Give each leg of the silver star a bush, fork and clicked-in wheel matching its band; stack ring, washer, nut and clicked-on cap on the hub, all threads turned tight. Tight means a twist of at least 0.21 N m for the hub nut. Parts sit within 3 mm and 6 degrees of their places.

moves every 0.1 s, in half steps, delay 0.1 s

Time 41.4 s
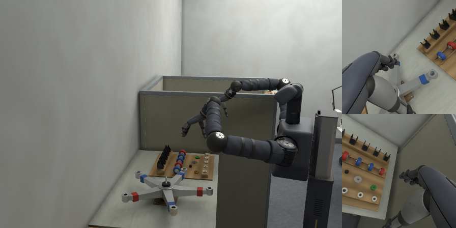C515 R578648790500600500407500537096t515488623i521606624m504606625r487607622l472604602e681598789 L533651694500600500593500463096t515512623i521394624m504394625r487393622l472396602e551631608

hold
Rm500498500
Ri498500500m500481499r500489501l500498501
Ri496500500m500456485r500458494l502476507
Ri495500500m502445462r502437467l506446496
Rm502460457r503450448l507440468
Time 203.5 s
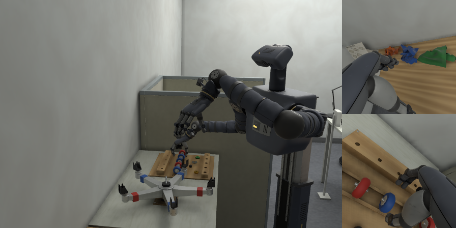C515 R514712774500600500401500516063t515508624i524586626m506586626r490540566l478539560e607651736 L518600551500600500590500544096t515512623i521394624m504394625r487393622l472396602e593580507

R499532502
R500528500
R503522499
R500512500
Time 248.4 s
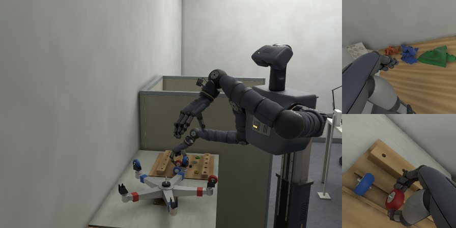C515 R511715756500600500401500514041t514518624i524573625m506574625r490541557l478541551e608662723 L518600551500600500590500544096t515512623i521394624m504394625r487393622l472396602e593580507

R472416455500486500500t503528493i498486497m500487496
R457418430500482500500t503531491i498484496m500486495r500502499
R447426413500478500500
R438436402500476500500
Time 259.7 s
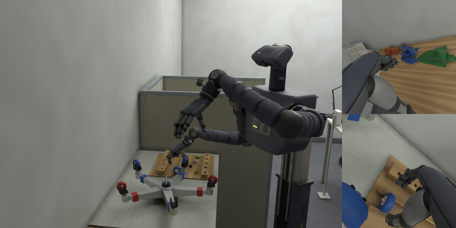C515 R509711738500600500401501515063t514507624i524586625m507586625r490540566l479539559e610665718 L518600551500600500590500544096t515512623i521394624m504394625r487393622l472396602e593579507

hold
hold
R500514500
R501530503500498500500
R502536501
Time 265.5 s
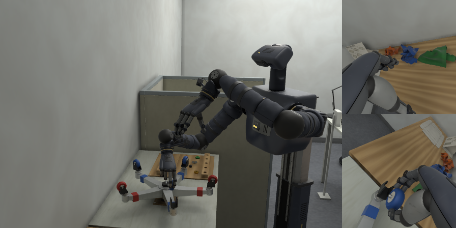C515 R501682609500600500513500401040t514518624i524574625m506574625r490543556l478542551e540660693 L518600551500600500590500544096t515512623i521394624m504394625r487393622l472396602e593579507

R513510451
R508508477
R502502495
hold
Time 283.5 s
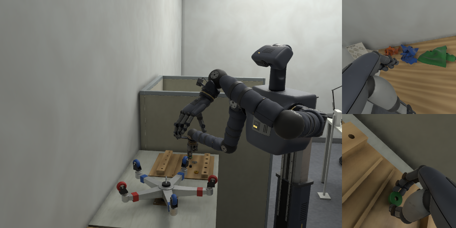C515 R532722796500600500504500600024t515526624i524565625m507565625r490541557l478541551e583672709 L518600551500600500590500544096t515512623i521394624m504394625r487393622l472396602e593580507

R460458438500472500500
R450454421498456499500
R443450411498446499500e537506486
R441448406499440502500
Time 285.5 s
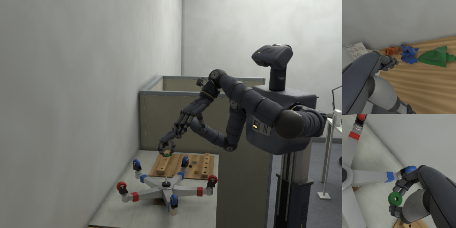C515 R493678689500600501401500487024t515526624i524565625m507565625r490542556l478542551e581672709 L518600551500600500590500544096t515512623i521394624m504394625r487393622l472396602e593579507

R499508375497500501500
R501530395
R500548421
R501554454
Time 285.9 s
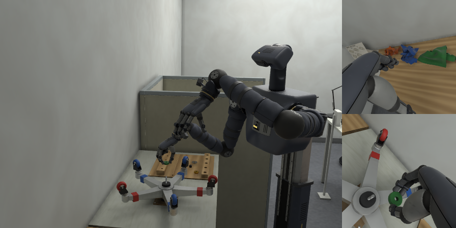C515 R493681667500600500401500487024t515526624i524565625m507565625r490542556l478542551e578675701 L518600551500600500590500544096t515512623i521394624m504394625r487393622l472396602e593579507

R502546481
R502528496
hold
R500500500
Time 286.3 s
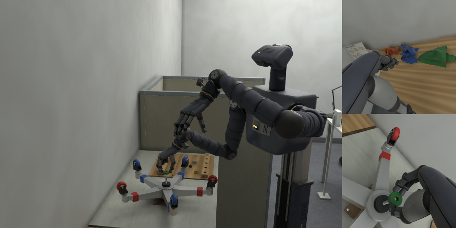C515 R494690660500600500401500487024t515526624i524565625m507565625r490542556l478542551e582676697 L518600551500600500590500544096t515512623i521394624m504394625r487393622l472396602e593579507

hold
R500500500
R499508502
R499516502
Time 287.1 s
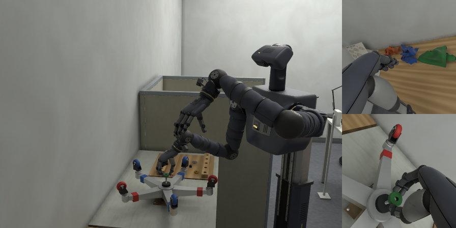C515 R493693661500600500401500487024t515526624i524565625m507565625r490542556l478542551e583676697 L518600551500600500590500544096t515512623i521394624m504394625r487393622l472396602e593579507

R500514500
R500518500
R500522500t502514497
R500524500
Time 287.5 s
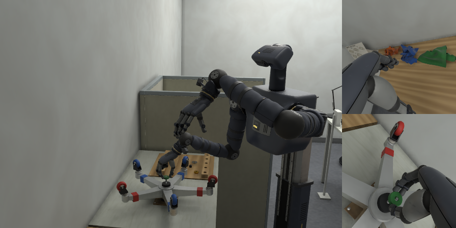C515 R493698661500600500401500487024t515526624i524565625m507565625r490542556l478542551e585677697 L518600551500600500590500544096t515512623i521394624m504394625r487393622l472396602e593579507

R500522500
R500520500
R500518500
R501514498
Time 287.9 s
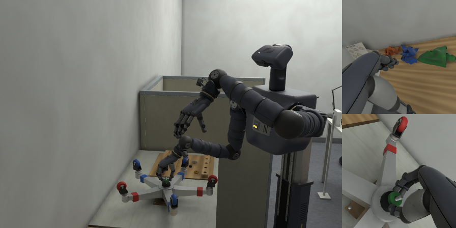C515 R493702661500600500401500487024t516526624i524565625m507565625r490542556l478542551e587677697 L518600551500600500590500544096t515512623i521394624m504394625r487393622l472396602e593579507

R501508498
R500506500
hold
hold
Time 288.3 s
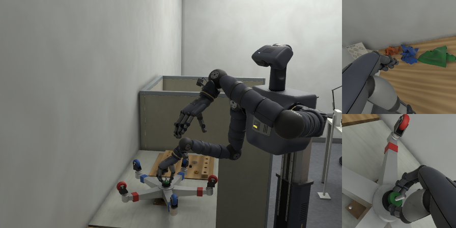C515 R493704661500600500401500487024t516526624i524565625m507565625r490542556l478542551e587677697 L518600551500600500590500544096t515512623i521394624m504394625r487393622l472396602e593579507

Rm499493498
hold
Rt501511498i499495499m500495499
Rt500504499i500498499m500498499
Rt500499500i500501500m501501500
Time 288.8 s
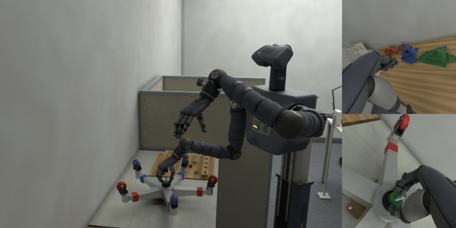C515 R493704661500600500401500487024t516526625i524565625m506565625r490542556l478542551e587677697 L518600551500600500590500544096t515512623i521394624m504394625r487393622l472396602e593579507

Rt500498500i500502500m500502500
Rt500497500i500503500m500503500
Rt500496500i500504500m500504500
Rt500493500i500508500m500509500r500500503l500499504
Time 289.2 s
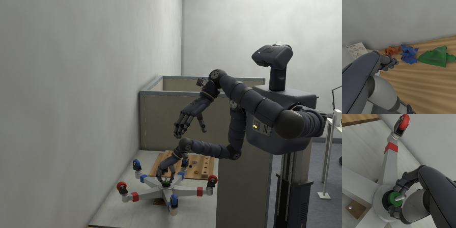C515 R493704661500600500401500487031t515522625i524568625m506568625r490542556l478542551e587677697 L518600551500600500590500544096t515512623i521394624m504394625r487393622l472396602e593579507

Rt500495500i500507500r500499504l500499503
Rt500498500r500498507l501498505
Rl500500503
R500498500r500500503l500500503
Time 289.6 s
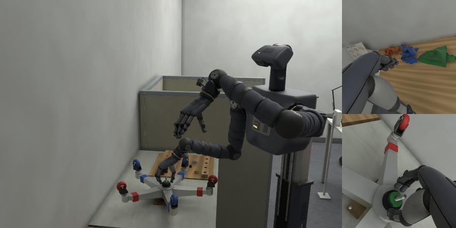C515 R493704661500600500401500487043t515518625i524575625m506576625r490540563l478540556e587677697 L518600551500600500590500544096t515512623i521394624m504394625r487393622l472396602e593579507

R500488500r500500502l500500502
R500476500r500500502
R502466501l500500501
R500458500t500496500i500504500m500503500r500500501l501500501
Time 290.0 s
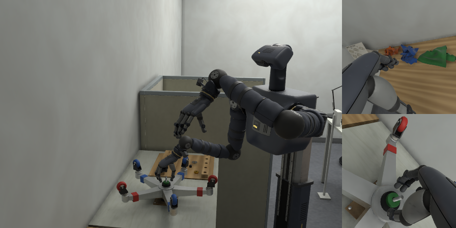C515 R493700661500600500401500487043t515518625i524575625m506576625r490541565l478540558e587677697 L518600551500600500590500544096t515512623i521394624m504394625r487393622l472396602e593579507

R499454502
R500456509
R502470540l500499501
R506486575
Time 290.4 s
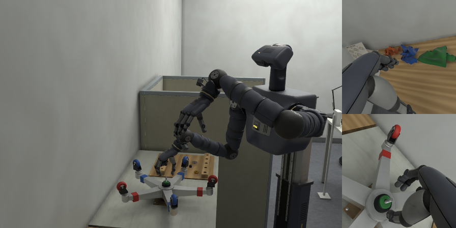C515 R493691664500600500401500487050t515514625i524579625m506579625r490541566l479540559e583676699 L518600551500600500590500544096t515512623i521394624m504394625r487393622l472396602e593579507

R508498604
R511502623
R514504631
R516506632
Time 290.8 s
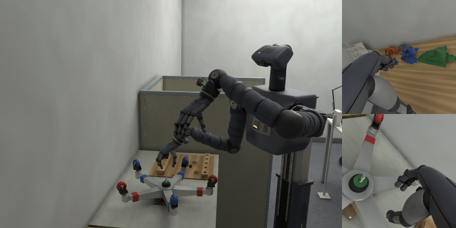C515 R495691685500600500401500487050t515514625i524579625m506579625r490541566l479539559e589672709 L518600551500600500590500544096t515512623i521394624m504394625r487393622l472396602e593579507

R521508630e547472547
R528510629
R535512627
R540514625
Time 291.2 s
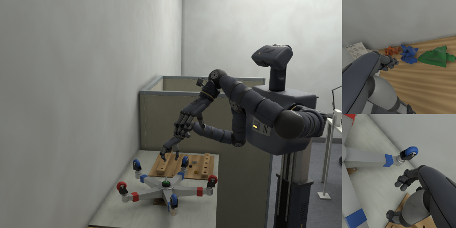C515 R500692713500600499401500487050t515514625i524579625m506579625r490541566l479539559e599666720 L518600551500600500590500544096t515512623i521394624m504394625r487393622l472396602e593580507

R548516622
R554518618
R561520615
R566524613e538478508
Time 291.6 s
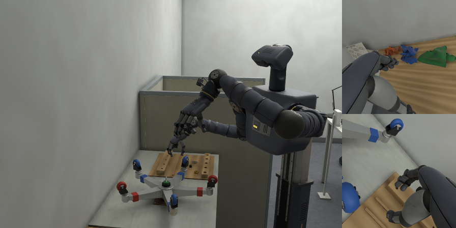C515 R510696738500600499401500487050t515514625i524579625m506579625r490541566l479539559e609659727 L518600551500600500590500544096t515512623i521394624m504394625r487393622l472396602e593580507

R572528609e535482505
R576532604e531482505
R578536600e524484506
R576542595e514490504
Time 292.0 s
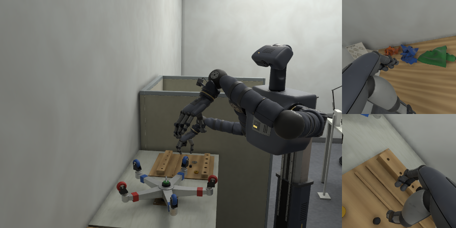C515 R527703764500600499401500487050t515514625i524579625m506579625r490541566l479539559e618654729 L518600551500600500590500544096t515512623i521394624m504394625r487393622l472396602e593580507

R567552580
R553556563
R533552539
R515542520
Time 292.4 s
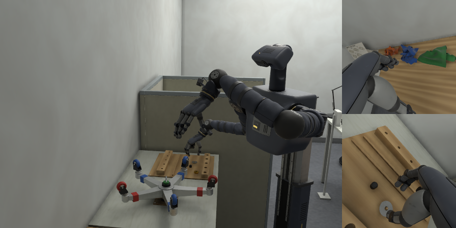C515 R539714778500600499401500487050t515514625i524579625m506579625r490541566l479539559e617654729 L518600551500600500590500544096t515512623i521394624m504394625r487393622l472396602e593580507

R506524507
R502508501
hold
hold
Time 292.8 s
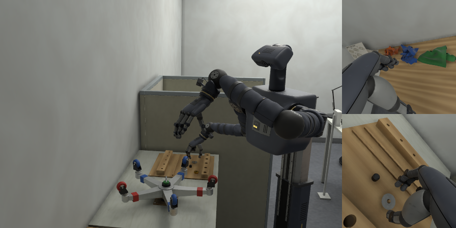C515 R539717779500600500401500487050t515514625i524579625m506579625r490541566l479539559e616654729 L518600551500600500590500544096t515512623i521394624m504394625r487393622l472396602e593580507

R498512499
R498526499
R500532500
R500530500
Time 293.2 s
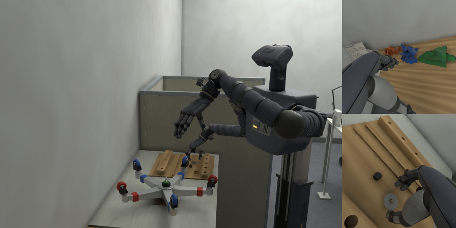C515 R539721779500600499401500487050t515514625i524579625m506579625r490541566l479539559e614655729 L518600551500600500590500544096t515512623i521394624m504394625r487393622l472396602e593580507

R500524500
R500518500
R500512500
R500506500
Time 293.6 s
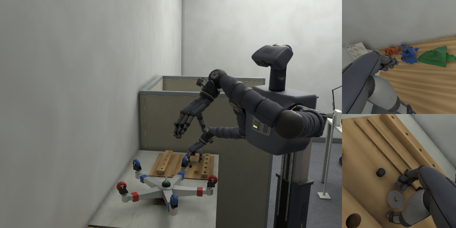C515 R539726779500600500401500487050t515514625i524579625m506579625r490541566l479539559e612657728 L518600551500600500590500544096t515512623i521394624m504394625r487393622l472396602e593580507

hold
R500502500
Rt500505500i500496500m500495500
Ri500495500
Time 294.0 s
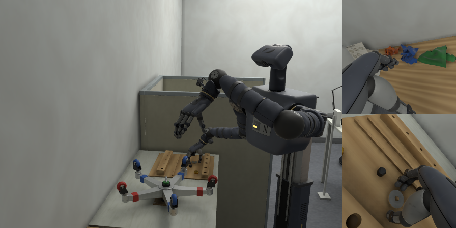C515 R539727779500600500401500487050t515514625i524579625m506579625r490541566l479539559e612657728 L518600551500600500590500544096t515512623i521394624m504394625r487393622l472396602e593580507

Rt500505500i500495500m500495500
Rt500505500i500495500m500495500
Rt500505500i500495500m500495500
Rt500504500i500496500m500495500
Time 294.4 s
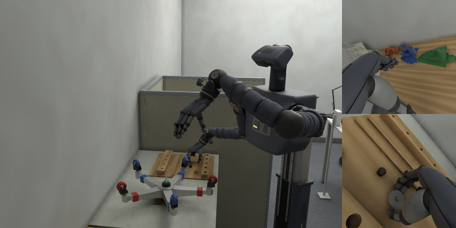C515 R539726779500600500401500487035t515521625i524571625m506571626r490541566l479539559e612657728 L518600551500600500590500544096t515512623i521394624m504394625r487393622l472396602e593580507

Rt500505500i500496500m500494500
Rt499500499i500496500m500500499
Ri500495500
Rt500506499i500499500m500497499
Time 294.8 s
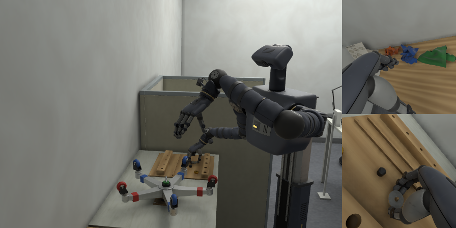C515 R539726779500600500401500487033t515521625i524568625m506570625r490541566l479539559e612657728 L518600551500600500590500544096t515512623i521394624m504394625r487393622l472396602e593580507

Rt501512498i499498499m500494499r500500498l500501498
Rr500500497l501500497
Ri499497499l501501497
Ri499496499m500494498r500500497l501501498
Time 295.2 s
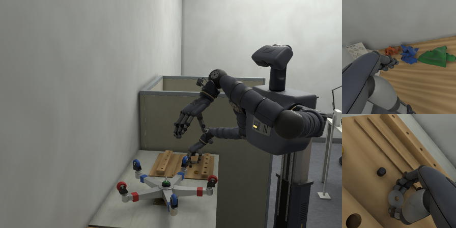C515 R539726779500600500401500487030t515523624i524569625m506569625r490540563l479540556e612657728 L518600551500600500590500544096t515512623i521394624m504394625r487393622l472396602e593580507

Rr500500497l501500498
Rl500500498
Rt501510498r500500497l500500498
R500498500i500495499l500500498
R500490500r500501497l500501498
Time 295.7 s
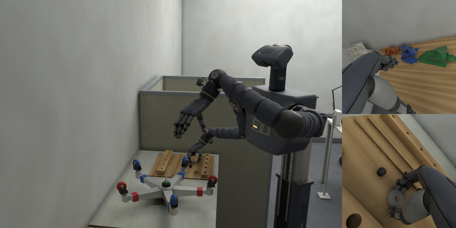C515 R539726779500600500401500487030t515523624i523569625m506569625r490540559l479540554e612657728 L518600551500600500590500544096t515512623i521394624m504394625r487393622l472396602e593580507

R500484500l500501498
R500476500t502511498m500494498
R501470498r499501499l500501499
R495458491m500493498
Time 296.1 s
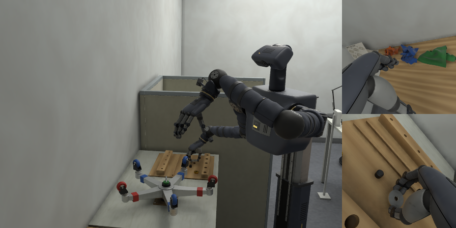C515 R539722779500600500401500487030t516523624i524569625m506568625r490541557l478541551e614656729 L518600551500600500590500544096t515512623i521394624m504394625r487393622l472396602e593580507

R486446483
R470438465t500512498r500501499
R455438445i499495499
R439442425r500501499
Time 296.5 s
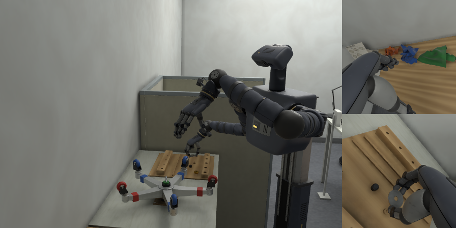C515 R533710772500600500401500487030t516523625i524569625m507568625r490542556l478542551e618654729 L518600551500600500590500544096t515512623i521394624m504394625r487393622l472396602e593580507

R429446414
R426452406
R428458402
R432464397
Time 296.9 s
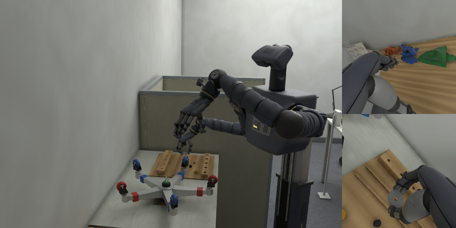C515 R518699752500600500401500487030t516523625i524569625m507568625r490543556l478542551e615655729 L518600551500600500590500544096t515512623i521394624m504394625r487393622l472396602e593580507

R434466394
R440468390e457524488
R445470388
R451474384
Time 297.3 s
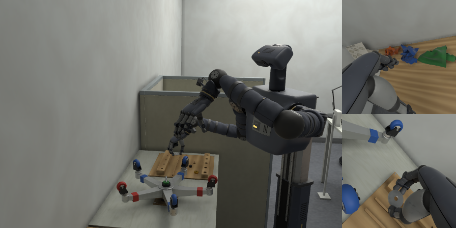C515 R505693729500600500401500487030t516523625i524569625m507568625r490543556l478542551e606660726 L518600551500600500590500544096t515512623i521394624m504394625r487393622l472396602e593579507

R456478382
R464480379
R470482377
R475486375
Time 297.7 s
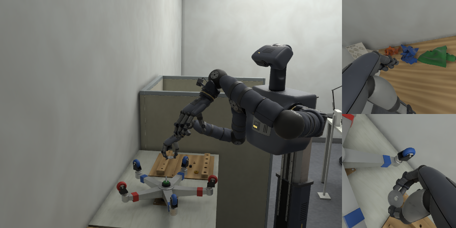C515 R498689707500600500401500487030t516523625i524568625m507568625r490543556l478542551e598664723 L518600551500600500590500544096t515512623i521394624m504394625r487393622l472396602e593579507

R480490373
R486494373e448532444
R490498375e452532437
R491504387e460526438
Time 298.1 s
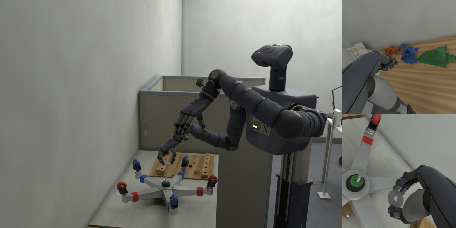C515 R494687680500600500401500487030t516523625i524568625m507568625r490543556l478542551e587670714 L518600551500600500590500544096t515512623i521394624m504394625r487393622l472396602e593580507

R494512405
R497520433
R500524461
R499516482
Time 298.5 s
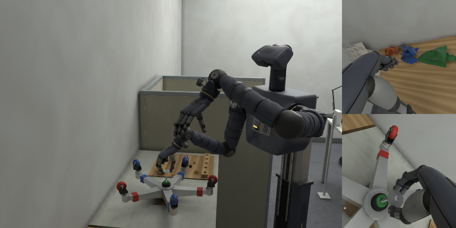C515 R493690662500600500401500487030t516523625i524569625m507568625r490543556l478542551e581674702 L518600551500600500590500544096t515512623i521394624m504394625r487393622l472396602e593579507

hold
hold
hold
R499510502
R498520504
